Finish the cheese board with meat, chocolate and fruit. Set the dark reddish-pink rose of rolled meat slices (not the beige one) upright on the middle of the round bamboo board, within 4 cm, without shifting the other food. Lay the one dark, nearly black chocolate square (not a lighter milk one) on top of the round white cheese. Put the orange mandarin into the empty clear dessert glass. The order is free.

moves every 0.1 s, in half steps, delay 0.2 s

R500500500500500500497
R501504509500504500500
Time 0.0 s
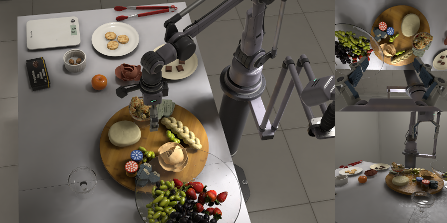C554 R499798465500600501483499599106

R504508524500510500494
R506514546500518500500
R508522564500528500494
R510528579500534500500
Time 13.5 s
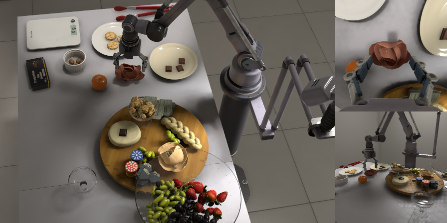C554 R479861565500600500599500489091

hold
hold
R500498500500500500483
hold
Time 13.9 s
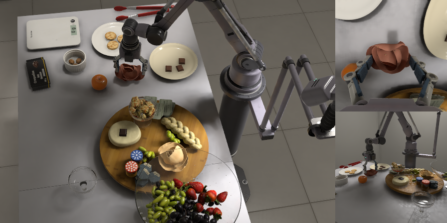C554 R479864565500600500599500490091

hold
hold
hold
hold
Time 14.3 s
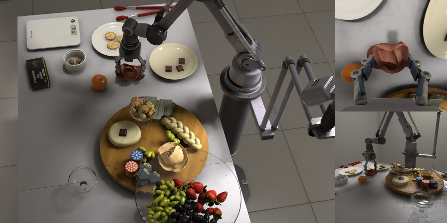C554 R479864565500600500599500490078

R500500500
R502484499
R502466499
R501450497
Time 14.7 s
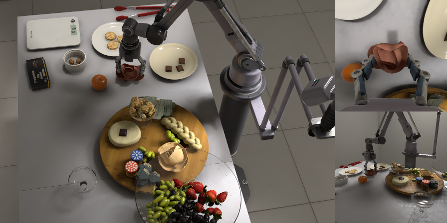C554 R479864565500600500599500490076

R501440494
R502440492
R503450493
R502472496
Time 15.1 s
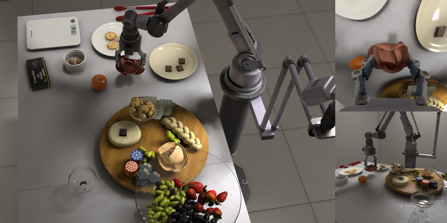C554 R479852564500600500599500490076

hold
hold
R500500500
R500496500
R500476496500496500500
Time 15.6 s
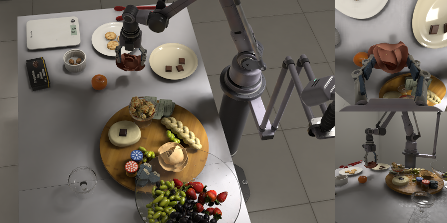C554 R480847563500600500599500490076

R502454492500490500500
R505432485500484500500
R506418477500480500500
R511420462500476500500
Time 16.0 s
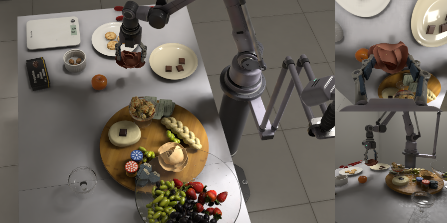C554 R480840562500600500600500495076

R516434447500472500500
R519458430500468500500
R523480418500466500500
R526494412500464500500
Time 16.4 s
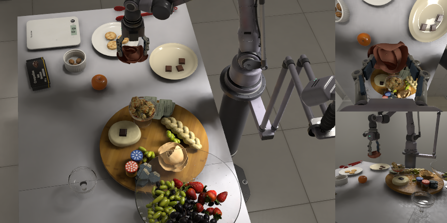C554 R482824553500600500599500514076

R527498409499464498500
R528500406497466499500
R528500406498466501500
R528500406500466500500
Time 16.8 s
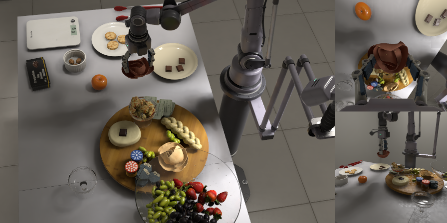C554 R488822533500600501592500540076

R526500407499466498500
R526500407497464499500
R526500407497464499500
R526500407500466500500
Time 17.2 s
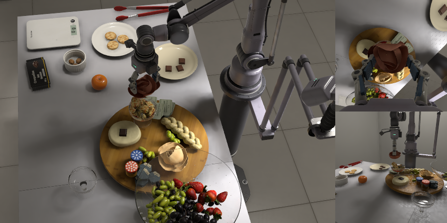C554 R494822512500600501578500562076

R525502410500466500500
R523508418497466499500
R520516428497470499500
R514528441499474498500
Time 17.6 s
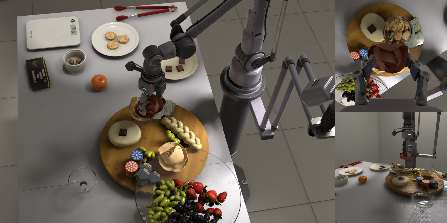C554 R499823492500600501559500581076

R511536457500480500500
R508524478498490501500
R503508493
R500500500499500498500
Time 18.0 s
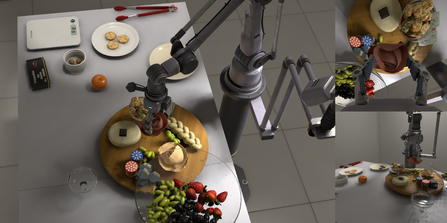C554 R502829480500600501544500590076

hold
hold
R498522501
R498544501
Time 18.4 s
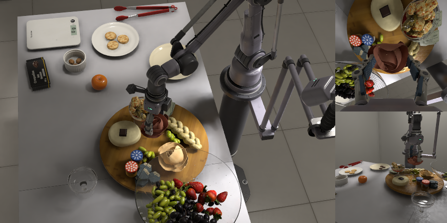C554 R503829480500600500543500590076

R498552501
R498552501
R497544502
R493536504
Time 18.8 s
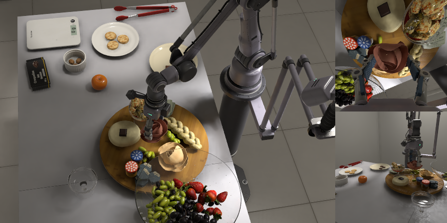C554 R502839480500600500544500590076

R491532504
R489528505
R491526508
R495524510
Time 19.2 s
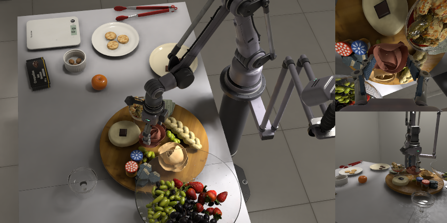C554 R501847481500600500544500590076

R500520512
R504516514
R505516516
R504516514
